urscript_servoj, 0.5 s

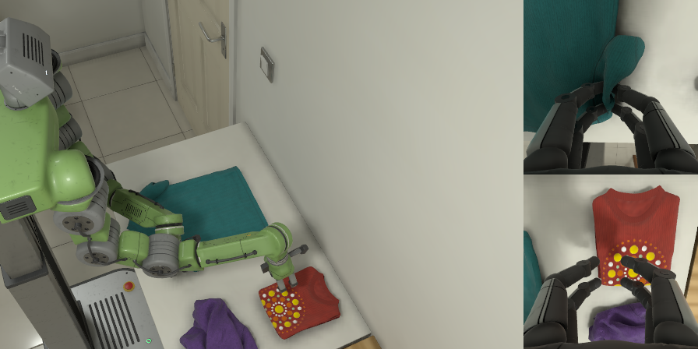R joints 22 3 46 61 140 126 -156, 549 -373 120, 17 0 -99, 0 -100 0, 29, tips 19 -23 147, 18 22 147, -18 23 147, -18 -23 146. L joints -60 0 24 77 135 126 -74, 284 -160 16, 0 0 -100, 0 -100 0, 1, tips 18 4 147, 18 -12 146, -18 -10 147, -18 6 147. Torso joints 743. Base. Camera 91 -1032 1658, 29 53 -79, 90 -43 5
servoj([0.3912, 0.0538, 0.7992, 1.0676, 2.4376, 2.1931, -2.7164]) # right
rq_move(196) # right
set_thumb([0.019, -0.023, 0.147]) # right
set_index([0.018, 0.022, 0.147]) # right
set_middle([-0.018, 0.023, 0.147]) # right
set_ring([-0.018, -0.023, 0.146]) # right
servoj([-1.0543, 0.0025, 0.4271, 1.3399, 2.3579, 2.2064, -1.2981]) # left
rq_move(254) # left
set_thumb([0.018, 0.004, 0.147]) # left
set_index([0.018, -0.012, 0.146]) # left
set_middle([-0.018, -0.010, 0.147]) # left
set_ring([-0.018, 0.006, 0.147]) # left
set_torso([0.743])
set_base([0.000, 0.000, 0.0000])

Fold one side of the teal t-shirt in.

servoj([0.3675, 0.0619, 0.7977, 1.0586, 2.4260, 2.2019, -2.6996]) # right
rq_move(195) # right
set_thumb([0.019, -0.023, 0.146]) # right
set_index([0.018, 0.022, 0.146]) # right
servoj([-1.0611, -0.1014, 0.4167, 1.4916, 2.4311, 2.0622, -1.1997]) # left
rq_move(255) # left
set_thumb([0.018, -0.026, 0.126]) # left
set_index([0.018, 0.030, 0.118]) # left
set_middle([-0.018, 0.031, 0.118]) # left
set_ring([-0.018, -0.035, 0.115]) # left
set_base([0.000, 0.000, 0.0001])
